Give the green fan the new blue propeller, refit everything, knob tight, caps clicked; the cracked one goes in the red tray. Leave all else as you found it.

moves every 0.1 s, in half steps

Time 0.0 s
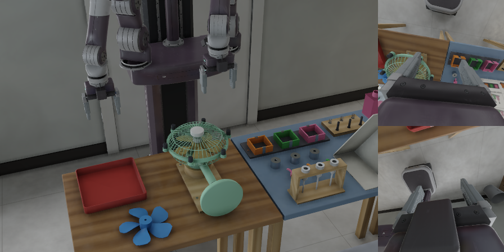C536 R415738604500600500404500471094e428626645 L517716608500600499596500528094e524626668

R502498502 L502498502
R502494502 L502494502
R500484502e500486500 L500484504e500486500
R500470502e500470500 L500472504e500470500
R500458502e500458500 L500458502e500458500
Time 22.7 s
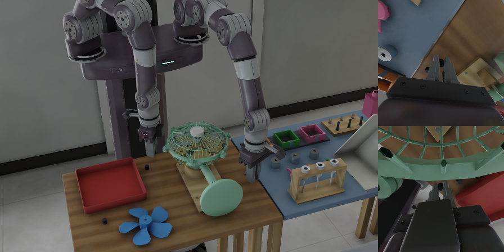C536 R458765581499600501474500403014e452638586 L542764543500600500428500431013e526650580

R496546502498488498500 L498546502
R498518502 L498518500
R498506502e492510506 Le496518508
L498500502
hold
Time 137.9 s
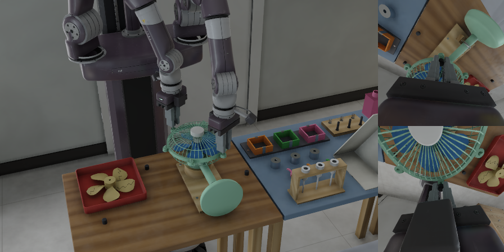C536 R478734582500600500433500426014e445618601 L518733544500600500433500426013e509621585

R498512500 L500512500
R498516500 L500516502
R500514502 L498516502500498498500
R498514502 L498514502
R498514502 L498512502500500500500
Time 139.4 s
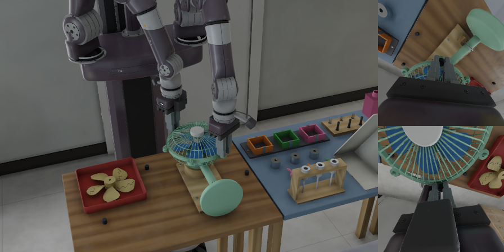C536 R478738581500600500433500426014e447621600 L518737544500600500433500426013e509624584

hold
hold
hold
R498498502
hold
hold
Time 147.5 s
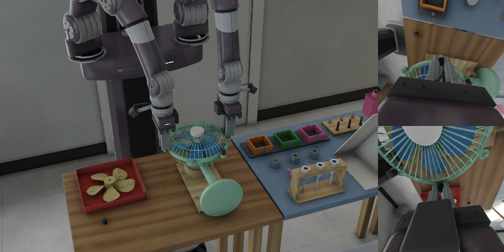C536 R472738555500600500531500405014e443625585 L524737571500600500531500405013e516615593

hold
R498498502500500500500 L498498502500500500500
R498498502500500500520 L498498502500500500520
hold
hold
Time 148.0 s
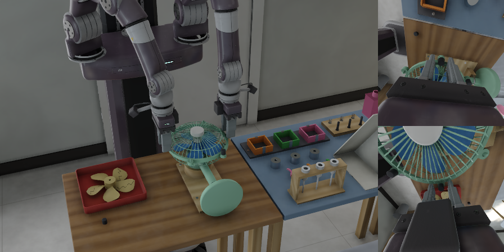C536 R472738555500600500531500405034e443625585 L524737571500600500531500405033e516615593

hold
R498494502 L500494502
R498478500 L500480500
R494466494500496500500 L500468502500498500500
R478474478500488500500 L498468510500496500500
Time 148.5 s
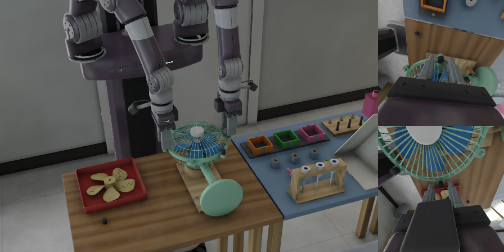C536 R472734554500600500532500405034e442622585 L524734571500600500531500405033e515612595

R459490459500476500500 L496476522500492500500
R439508435500464500500 L495484540500486500500
R425518417500454500500 L495496558500482500500
R418526411498450500500 L495514568502478500500
R416532410498450500500 L495532572502476500500
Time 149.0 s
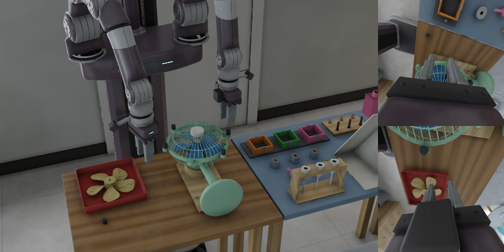C536 R456736537500600501561500421034e433625575 L523732582500600500544500410033e516608600

R418538413498450500500 L495550566500474500500
R420544415498450500500 L495564556500472500500
R422550415498448500500 L495578546500472500500
R423558417498448500500 L495584534500474500500
R431570425498450500500 L498584522500474498500
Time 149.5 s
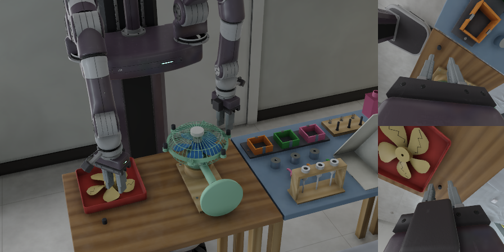C536 R435749514501600501590500457034e422640559 L523750595500600500564500423033e524624593

R443578437496454500500 L498576514500476498500
R463570463496464502500 L498558508500482500500
R482554484496476502500 L500538504500490500500
R496530496 L500518504
R500510500
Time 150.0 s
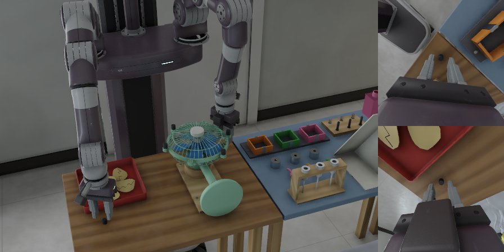C536 R426765505500600500599500483034e417657553 L523764597500600501574501433033e527638589

hold
L500498500
hold
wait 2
R500500502 L500500502
R500512502 L498512502
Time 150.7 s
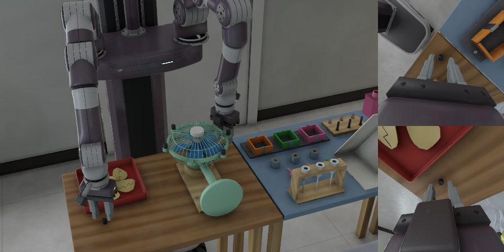C536 R426765505500600500598500483034e417658553 L523764597500600500574500433033e527639589

R500526502 L498526502
R500528502 L498528502
R500522502 L500522500
R500510502 L500512502
hold
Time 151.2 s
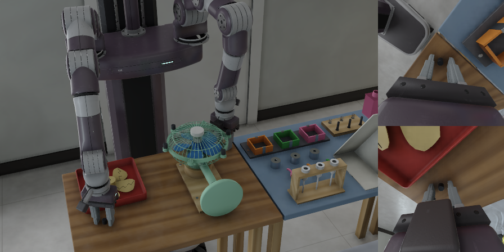C536 R427771505500600500598500483034e418663553 L523770597500600500574500433033e527645587

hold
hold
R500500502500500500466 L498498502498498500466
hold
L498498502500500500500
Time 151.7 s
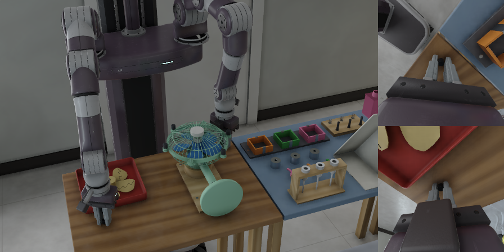C536 R427771505500600500598500483014e418663553 L522770597500600500575500434013e527645587

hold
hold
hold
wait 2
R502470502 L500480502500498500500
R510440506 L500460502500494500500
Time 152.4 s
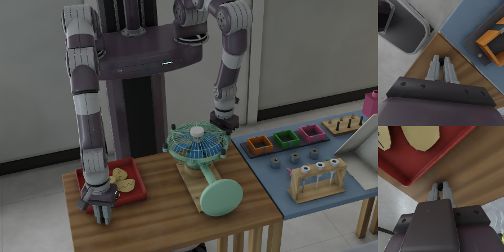C536 R427768505500600499598500483014e418661553 L522768597500600500575500434013e527643588

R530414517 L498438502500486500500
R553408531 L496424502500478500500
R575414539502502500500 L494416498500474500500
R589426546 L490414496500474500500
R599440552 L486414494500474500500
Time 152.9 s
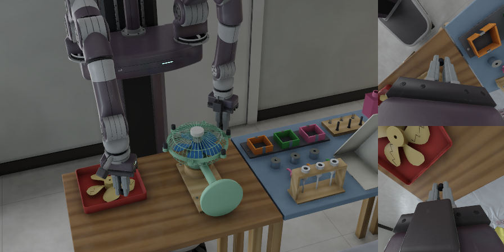C536 R445747514500600499598500482014e426641560 L521747597500600499587499451013e522623594

R603446554502502498500 L478414492500474500500
R605454554 L470422487502474500500
R609460556 L462434483502476500500
R611466556e555492539 L454454479500478502500
R611468554500502500500e553500539 L452472477500482502500e456476497
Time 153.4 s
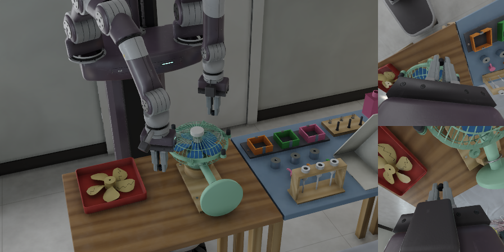C536 R473736527500600500598500481014e441634570 L511731593500600499596500471013e510606602

R607474554 L454490479500484500500
R599480550 L458504477500486500500
R569496539 L470514483500490500500
R542500523 L484512492
R518504510
